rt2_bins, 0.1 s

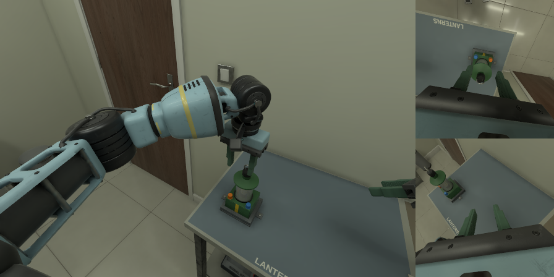R 552 -277 264, 49 44 -75, 66 -75 0, 38. L 533 61 256, 0 0 -100, 31 95 0, 52. Base. Camera 135 27 629, 77 25 -58, 31 -95 0

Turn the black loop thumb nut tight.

0 128 128 128 128 128 128 168 113 134 131 128 128 128 134 128 128 128
